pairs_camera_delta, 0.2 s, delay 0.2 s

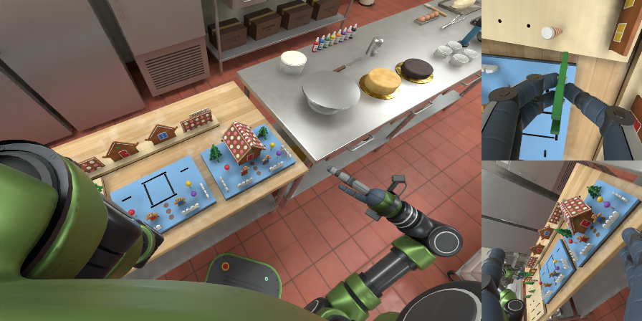R 285 52 582, -57 -45 69, 60 35 72, 126, tips 0 -75 146, 12 74 147, -12 74 147. L -585 99 772, 4 57 82, -52 -69 50, 1, tips 0 9 145, 12 -9 146, -12 -9 146. Base. Camera 1723, 0 -51 -86

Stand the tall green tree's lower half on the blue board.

R: position x=+1 y=+0 z=+0 rotation rx=+0.1 ry=+0.0 rz=+0.0 thumb thumb_x=+0 thumb_y=+0 thumb_z=+0 | L: position x=+78 y=+28 z=+54 rotation rx=+0.0 ry=+0.8 rz=+0.2 grip=-1 thumb thumb_x=+0 thumb_y=-14 thumb_z=-7 index index_x=+0 index_y=+12 index_z=-6 middle middle_x=+0 middle_y=+13 middle_z=-6 | base forward=+0 left=+0 turn_left=+0.0
